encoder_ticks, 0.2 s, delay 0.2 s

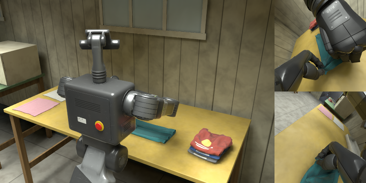R joints 66 -1 -86 82 67 -56 -3, 370 201 80, 0 -3 -100, 10 99 -3, 0, tips 14 40 125, 21 53 127, 2 51 126, -13 48 121, -28 49 110. L joints 64 46 -73 79 106 -63 -63, 496 204 80, 0 -2 -100, -10 99 -2, 0, tips 16 -36 125, 22 -50 126, 7 -50 125, -12 -47 122, -28 -49 109. Torso joints 337. Base. Camera -831 -707 905, 78 49 -39, 52 -85 -2
2802,2035,1074,2979,2806,1412,2011,0,14,40,125,21,53,127,2,51,126,-13,48,121,-28,49,110,2775,2575,1219,2944,3255,1328,1327,0,16,-36,125,22,-50,126,7,-50,125,-12,-47,122,-28,-49,109,337,0,0,2048

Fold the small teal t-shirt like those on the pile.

2821,2094,1102,3060,2827,1387,2022,0,21,83,99,19,25,112,5,37,119,-13,48,122,-28,49,110,2815,2557,1212,2987,3221,1317,1424,0,21,-81,99,17,-25,112,5,-39,118,-12,-46,122,-28,-49,109,337,0,0,2048
